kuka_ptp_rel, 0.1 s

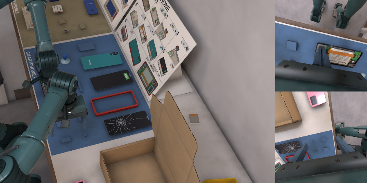R joints 145 66 -123 125 -63 94 -36, 330 -275 133, 0 -1 -100, -100 0 0, 92. L joints 124 0 -114 107 -60 61 92, 320 -58 24, -1 0 -100, 0 100 0, 4. Torso joints 248. Base. Camera 210 -1015 1151, 28 60 -75, 94 -35 8

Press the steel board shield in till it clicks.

L: PTP_REL {A1 -0.16, A2 -0.11, A3 -0.20, A4 0.03, A5 -0.21, A6 -0.24, A7 0.11}
L: GRIP(7.1)
